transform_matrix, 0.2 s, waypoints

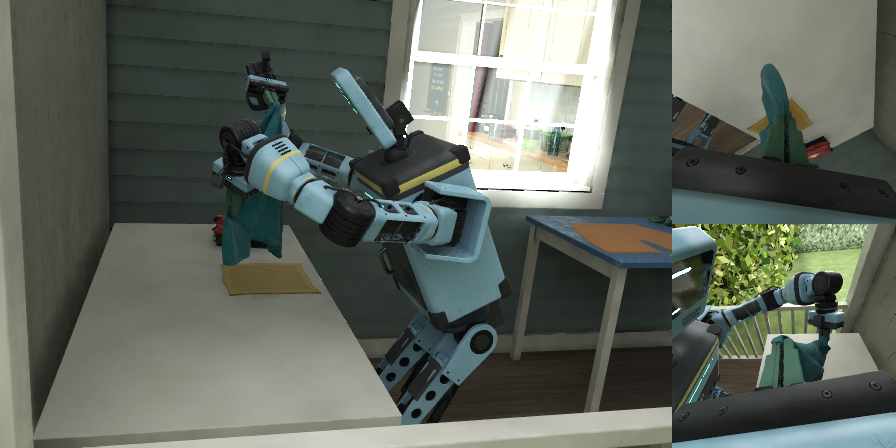R 451 -75 1380, -6 93 -36, 98 12 14, 2. L 572 136 1141, 1 -43 -90, 66 -67 33, 3. Base. Camera 723 1634 1514, -26 -93 -26, -97 25 8
right matrix: -0.171 0.983 -0.065 0.451 0.344 0.121 0.931 -0.075 0.923 0.137 -0.359 1.380; gripper: 0.002
left matrix: 0.751 0.661 0.010 0.572 0.599 -0.674 -0.433 0.136 -0.279 0.331 -0.901 1.141; gripper: 0.003
base: 0.000 0.000 0.000

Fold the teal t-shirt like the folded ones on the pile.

right matrix: -0.134 0.991 -0.005 0.450 0.368 0.054 0.928 -0.077 0.920 0.122 -0.371 1.374; gripper: 0.000
left matrix: 0.766 0.632 0.122 0.593 0.622 -0.679 -0.391 0.145 -0.164 0.375 -0.912 1.157; gripper: 0.002
